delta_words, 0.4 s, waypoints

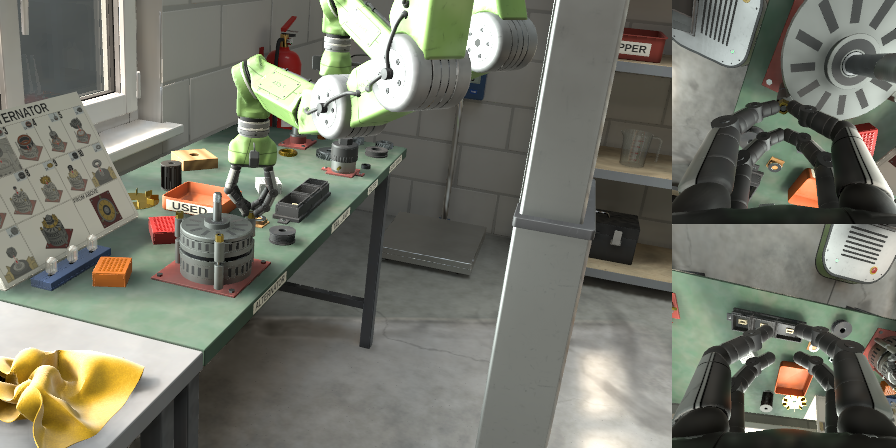R 20 373 1662, 0 100 0, -8 0 -100, 23, tips 18 -19 146, 18 20 147, -18 19 146, -18 -19 147. L -129 502 1372, 0 100 0, -99 0 -11, 6, tips 19 10 145, 18 -12 145, -18 -5 145, -18 5 145. Base. Camera 614, 3 36 93, 100 -8 0

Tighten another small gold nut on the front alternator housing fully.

R right 0 open 1t500500500i500500500m500499500r500500500 L right 2 up 1 near 1 cw 5 close 6t499472483i500540472m500538471r500462471 B500500500
